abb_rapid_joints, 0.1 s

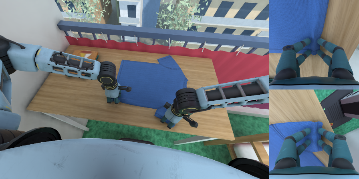R joints 99 44 -129 137 -110 63 128, 284 -141 16, 0 0 -100, -84 54 0, 17, tips 19 -15 131, 19 17 131, -19 17 131, -19 -17 131. L joints 93 46 -119 123 76 -67 80, 361 151 16, 1 0 -100, -100 0 -1, 16, tips 19 16 131, 19 -17 131, -19 -16 131, -19 17 131. Torso joints 679. Base. Head 8 60. Camera 118 9 562, 49 7 -87, 14 -99 0
T_ROB_R: MoveAbsJ [99.4,43.5,-129.4,136.9,-110.4,62.9,128.4], vmax, fine, tool0;
T_ROB_R: g_MoveTo 16.6;
T_ROB_R: Set_thumb [18.6,-15.4,130.9];
T_ROB_R: Set_index [18.6,17.5,130.6];
T_ROB_R: Set_middle [-18.6,17.2,130.7];
T_ROB_R: Set_ring [-18.6,-17.2,130.8];
T_ROB_L: MoveAbsJ [93.0,46.0,-119.0,122.8,75.9,-66.6,79.6], vmax, fine, tool0;
T_ROB_L: g_MoveTo 16.5;
T_ROB_L: Set_thumb [18.6,16.1,131.0];
T_ROB_L: Set_index [18.6,-16.6,130.7];
T_ROB_L: Set_middle [-18.6,-16.3,130.9];
T_ROB_L: Set_ring [-18.6,16.8,130.7];
Set_torso [678.8];
Set_base [0.0,0.0,0.0];
Set_head [8.1,60.1];

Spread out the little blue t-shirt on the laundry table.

T_ROB_R: MoveAbsJ [99.4,43.7,-129.6,136.2,-110.4,62.6,127.6], vmax, fine, tool0;
T_ROB_R: g_MoveTo 9.2;
T_ROB_R: Set_thumb [18.6,-10.9,130.9];
T_ROB_R: Set_index [18.6,13.5,130.6];
T_ROB_R: Set_middle [-18.6,13.2,130.7];
T_ROB_R: Set_ring [-18.6,-13.2,130.8];
T_ROB_L: MoveAbsJ [92.7,45.7,-118.9,121.9,76.4,-66.4,78.9], vmax, fine, tool0;
T_ROB_L: g_MoveTo 8.6;
T_ROB_L: Set_thumb [18.6,11.1,131.1];
T_ROB_L: Set_index [18.6,-12.7,130.7];
T_ROB_L: Set_middle [-18.6,-11.3,130.9];
T_ROB_L: Set_ring [-18.6,12.8,130.7];
Set_base [-0.1,-0.1,0.0];
